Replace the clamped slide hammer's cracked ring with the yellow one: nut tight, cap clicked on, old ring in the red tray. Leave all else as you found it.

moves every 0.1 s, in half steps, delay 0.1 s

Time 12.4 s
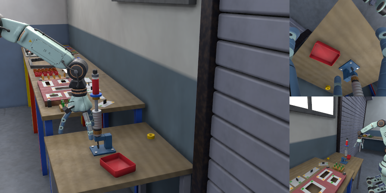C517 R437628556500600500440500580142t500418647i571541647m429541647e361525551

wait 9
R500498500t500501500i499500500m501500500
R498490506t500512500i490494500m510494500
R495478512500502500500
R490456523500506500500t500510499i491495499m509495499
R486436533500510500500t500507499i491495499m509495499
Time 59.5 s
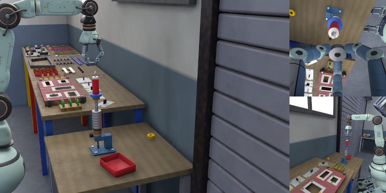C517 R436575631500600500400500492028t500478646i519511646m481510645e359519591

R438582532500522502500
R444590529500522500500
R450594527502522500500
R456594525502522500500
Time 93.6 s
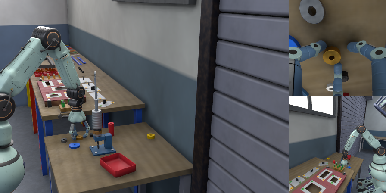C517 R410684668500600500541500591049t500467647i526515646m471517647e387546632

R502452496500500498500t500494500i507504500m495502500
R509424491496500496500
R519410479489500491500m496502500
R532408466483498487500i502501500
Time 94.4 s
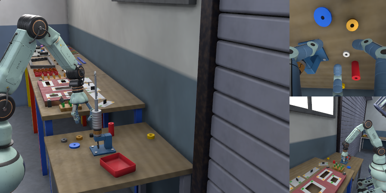C517 R419654657512598484541509591062t500461647i534520646m466519647e377531617

R552424441477498485500
R556448431481500489500
R559472428489500491500
R552492435494500496500
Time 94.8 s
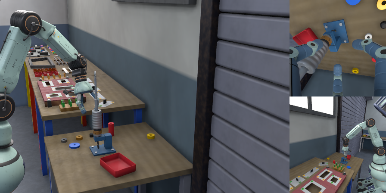C517 R430638644523593470542519589062t500461647i534520646m466519647e373527609

R537502450
R526502466
R515500483
R504500494
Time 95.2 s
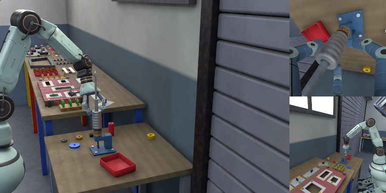C517 R439637632524592468542520588062t500461647i534520646m466519647e374526606

hold
R500500500t500501500i500499500m501500500
Rt500512500i490494500m510494500
hold
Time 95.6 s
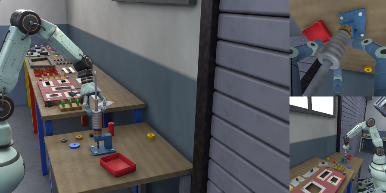C517 R439637632524591467542520588062t500461647i534520646m466519647e374526606

Rt500512500i490494500m504498500
Rt500504498i496498498m508495497
Rt500512494i487493493m519487491
Rt500520490i479488487m530481484
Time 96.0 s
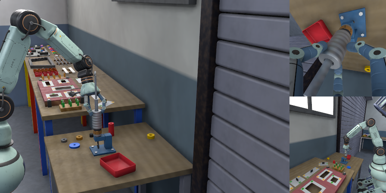C517 R440636631524591467542520588047t500469648i523513646m470519647e374526606

Rt500522490i480488488m530481484
Rt500524490i487492493m530479484
Ri488493494m529478484
hold
Rm529477484
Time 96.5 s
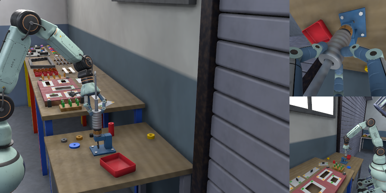C517 R440637631524591468542520588036t500470646i513507640m473519646e375526606

R498494502
R498484502
R500460502
R500432504i487493492m528475483
R498406504
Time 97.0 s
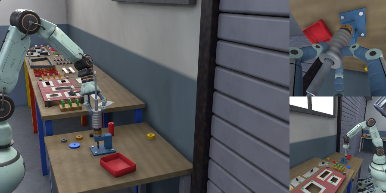C517 R440634631524592468542520588036t500470646i513507641m474519646e373525604

R498392502t500524490i486495492m525474484
R498376504
R500374502i489495493m524473483
R500378502
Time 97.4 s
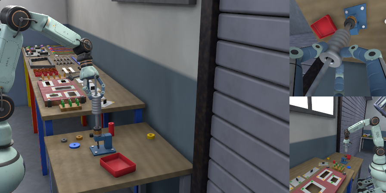C517 R439613632524592468542520589034t500470646i510507640m475520647e366521598

R500382500t500525489i491495495m524471482
R500382500
R500386500t500524490i492496496m523471483
R500386500
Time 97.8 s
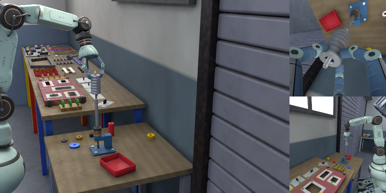C517 R439587632524592468542520589033t500470646i510507639m475520647e361520594

R500388500m523470483
R500398502
R500412502
R501442508i494497496m523469482
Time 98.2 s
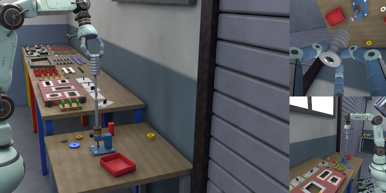C517 R439564632524592468542520589033t500470646i509507639m474519647e361520594

R501466516
R498498528
R497524540t500525489i495498498m523469482
R495550546
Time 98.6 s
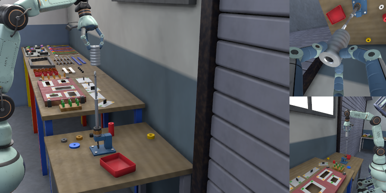C517 R439557635524592468542520588033t500469647i509507639m474518647e364521597

R491576550
R485592545i496498498m522468481
R484596537
R482598529
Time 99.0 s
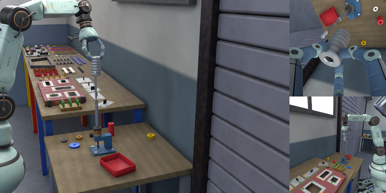C517 R438574645524591467542520588033t500469646i509507640m474518647e366522601

R481600523
R479598521
R479598519
R481600517i497498499
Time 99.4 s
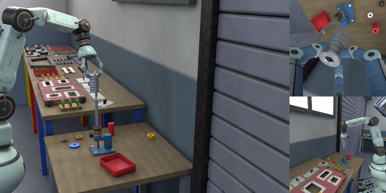C517 R434597651524591467542520588033t500469647i509507639m474518647e368523604

R479600517
R479598517
R479602517
R481600517
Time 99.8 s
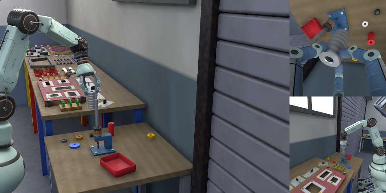C517 R430620655524591467542520588033t500469647i509507640m474518647e371526610

R479600517
R479600517
R481596517
R485592511
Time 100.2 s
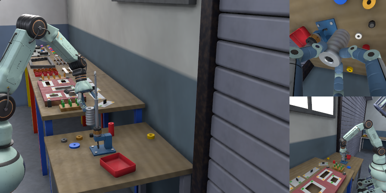C517 R426644658524591468542520588033t500469647i509507640m474518647e376533620

R492578507i498498499
R494558502
R496534500
R498514500
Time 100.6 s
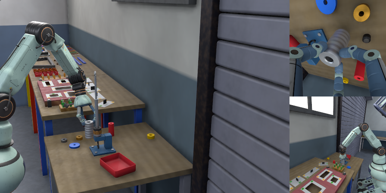C517 R424662660524592468542520588033t500469647i509507640m474518647e381541630

hold
hold
hold
hold
hold
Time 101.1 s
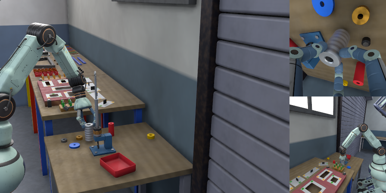C517 R424665660524592468542520588033t500469647i509507640m474518647e382542631

R500492500i499498500
hold
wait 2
R496498502500500500500
R494502504502500500500
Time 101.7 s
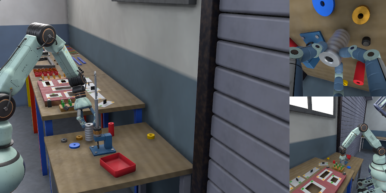C517 R424665660524592468542520588033t500469647i510506640m474518647e382542631

R496506504502500500500
R498506502
R498504500500500500500
R500508500t500519492i499498499m521477486
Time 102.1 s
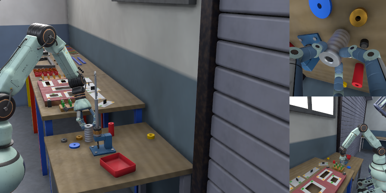C517 R423667661523592469542519589033t500469647i510506640m474518647e382543631

R500506500500502498500t500507498i500499500m507492497
Rt500499500i501501500m499501500
R498502500500502500500t500497500i503502500m497501500
Rt500495500i505503501m496502500
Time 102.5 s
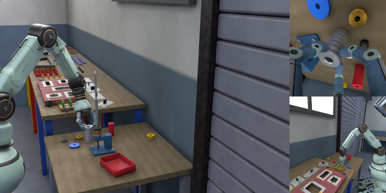C517 R424668661524592469543518588035t500468647i510506640m473519647e383543632

Rt500490500i518510504m491502500
Rt500495500i519511505m491501500
Ri516509505m496499500
Ri510505503m500498500
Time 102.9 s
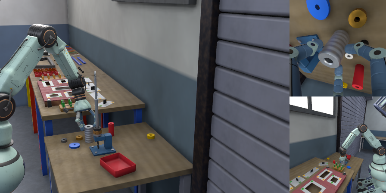C517 R423668661523592469543518588057t500460647i524514644m465522647e383543632

Ri505503501
Rm502499500
hold
hold
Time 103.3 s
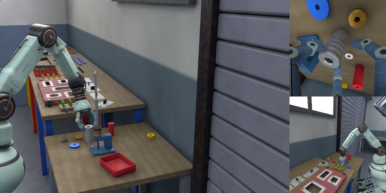C517 R423668661523592469543518588063t500460647i534520646m466520647e383543632

Ri501500500
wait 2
R500488500
R500470500
R500448500
R502434498t500501500m501499500
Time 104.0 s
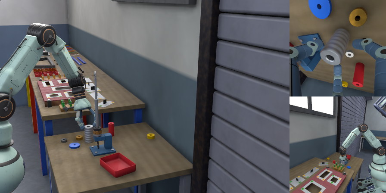C517 R423665661523592469543518588063t500460647i534519646m466520647e382542631

R504440492t500504499i495498499m506497498
R507458482498500500500t500504500i497499500m503498500
R512478463t500503499i496498499m504498499
R520492445496498500500t500499500i501500500m499500500
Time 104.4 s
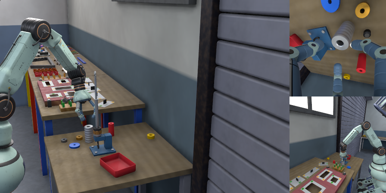C517 R424653659523592469543519588056t500463646i531518646m469518646e378536624

R520508443t500500501i500500501m499500500
R521520449498498498500t500500501
R531520448
R540514440
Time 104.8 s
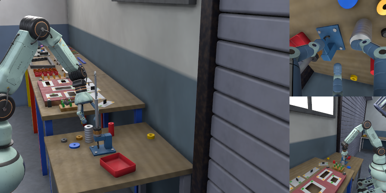C517 R429654647524592468542520588056t500464647i531518647m469518646e379534619

R542510439
R541506447
R530502462498500500500
R518500475
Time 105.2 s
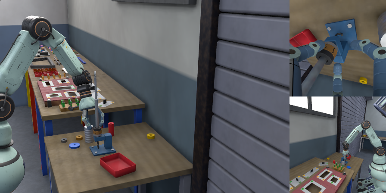C517 R437657635524592468542520589056t500464647i531518647m469518646e383533615

R509500487
R502500496
hold
Rt500506500i495497500m504498501
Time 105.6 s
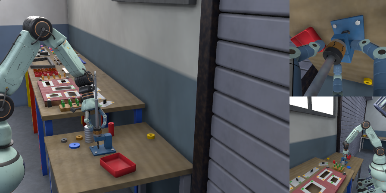C517 R440657631524591467542520588056t500464647i531518647m469518646e384533614

hold
Rt500506500i495497500m504498500
Rt500504500i496497500m505497500
Rt500503499i497498499m504498499
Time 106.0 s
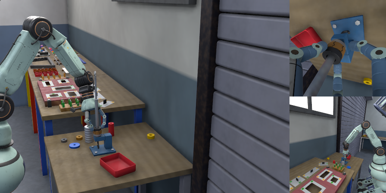C517 R440657631524591467542520588047t500470647i527515647m472516647e384533614

Rt500505498i494496497m508495497
hold
Rt500506498i494497498m509494497
Rm508494498
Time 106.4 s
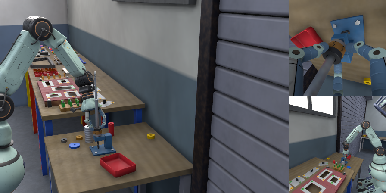C517 R440657631525591467542520588039t500472646i521512645m474516647e384533614

hold
hold
R500486500
R500470500
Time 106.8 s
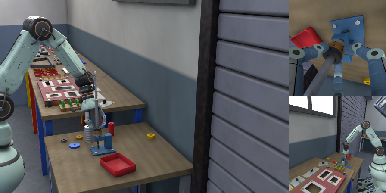C517 R440657631525591467542520588036t500472646i518510644m474516647e384533614

R498442502
R498418502t500504499i501501501m505493498
R500402502t500505499i501500501m506493497
R500392502
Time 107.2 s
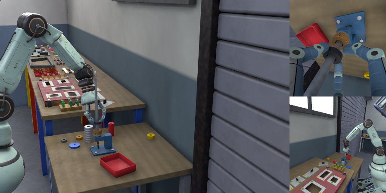C517 R440645631525591468542520588036t500472646i518510644m475516647e378529609

R500390500m506494497
R500392500m506494497
R500388502t500504499i501501500m504494498
R500390502t500503499i502501501m503495499
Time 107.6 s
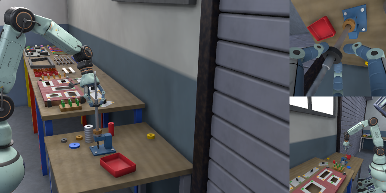C517 R440622631525591468542520589037t500472647i519510645m475516647e369523600

R502394500
R502392500
R500392500i501501500m503495498
R500392500
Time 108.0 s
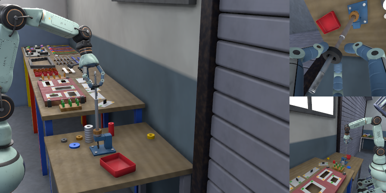C517 R440598631524591468542520589039t500472647i520511646m474516647e363520595

R500404498t500503499i501501500m502496499
R500418496t500505498i499499499m504494498
R497448486500500500500t500506498i497498499m506493498
R492480471502500502500m506493497
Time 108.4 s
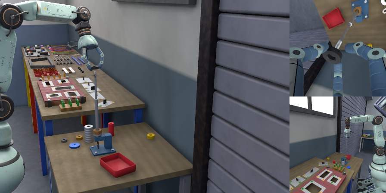C517 R439577631524592468542520589039t500472647i521512645m474515647e360519593

R485518455506500504500
R482546443508502504500
R480568439508502506500
R480584443509500509500
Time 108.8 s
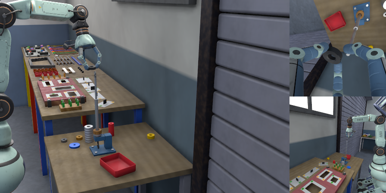C517 R437579622522593471542518589036t500472647i518510645m475515647e354518588

R483594453510500507500
R486598461510500507500
R490602467509500509500
R492602473510500507500
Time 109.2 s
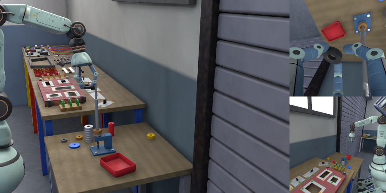C517 R433600611517596478541513590036t500472647i518510645m474515647e349517586

R491602477510500507500
R493602480510500507500
R493604480510500507500
R493602480508500506500
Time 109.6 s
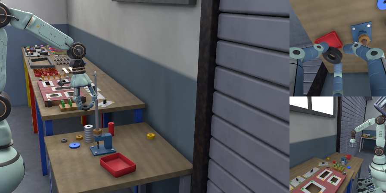C517 R431623606511598485540509591036t500472647i518510645m474515647e354518589

R493602480508500506500
R493604480510500507500
R493602480510500505500m505492498
R493602480510500505500
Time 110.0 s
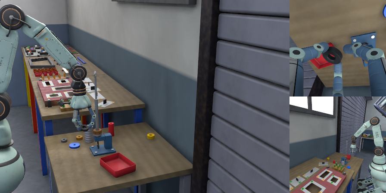C517 R429646602505600492540505592036t500472647i518510645m474515647e368521593

R493602480508500506500
R493604482508500506500
R497592488
R497578492502500500500
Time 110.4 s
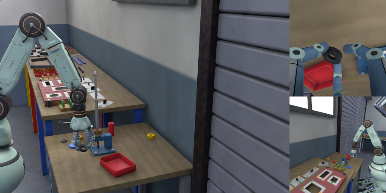C517 R428669598501600499540501592037t500472647i518510645m474515647e388530596

R496556496502500500500
R498534500
R500522500
R500518500t500504499m504494498
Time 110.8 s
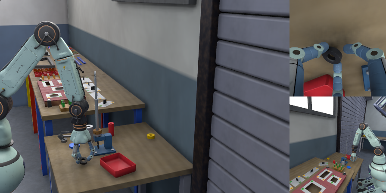C517 R428682597500600500540500592037t500472647i518510645m474515647e400538598

R500510500500502500500t500501500m501498500
R500504502500504500500t500499500i501501500m499501500
R500502502t500497500i503502500m497502500
Rt500495499i505503500m495503500
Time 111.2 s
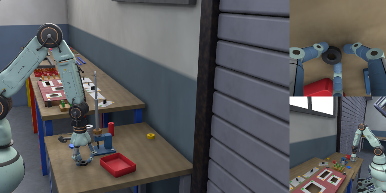C517 R428684597500600500541500591037t500471647i518510645m474515647e401539598

Rt500492499i510506501m492504500
Rt500492500i510506502m492504501
Rt500497501m493504501
R500496500m494504501
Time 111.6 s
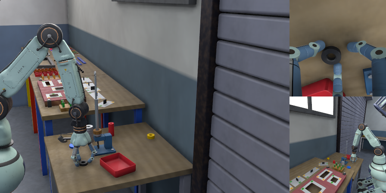C517 R428685597500600500541500591052t500463646i526515645m469517646e402539598

R500484500t500502500i503502501
R500468500t500500499m501500500
R500450504500498500500i502501500m503498500
R497444510500492496500t500499500m504498500
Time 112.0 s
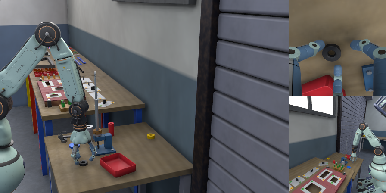C517 R428681597500600500541500591060t500464647i531518647m464521647e398537598

R495456520498486494500
R492470530497480490500
R489478539497474488500
R487482545495470486500
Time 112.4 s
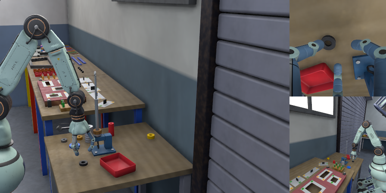C517 R427671601506600499532499595058t500463646i532518647m468519647e388530598

R487482547495470486500
R487482547495470486500
R487482547493468486500
R487482549491468485500
